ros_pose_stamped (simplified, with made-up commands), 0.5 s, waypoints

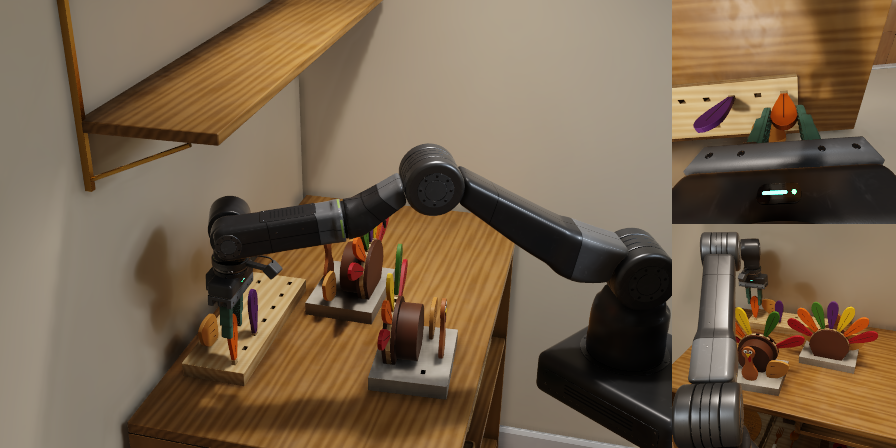R 547 576 116, 4 3 -100, -56 83 0, 35. Base. Camera -725 1341 1046, 70 -56 -44, -63 -77 -2
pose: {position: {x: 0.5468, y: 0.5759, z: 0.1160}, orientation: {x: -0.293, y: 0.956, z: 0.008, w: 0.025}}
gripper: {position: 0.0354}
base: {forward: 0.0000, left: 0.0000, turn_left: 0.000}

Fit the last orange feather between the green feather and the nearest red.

pose: {position: {x: 0.5439, y: 0.5525, z: 0.1618}, orientation: {x: -0.253, y: 0.967, z: 0.008, w: 0.017}}
gripper: {position: 0.0257}
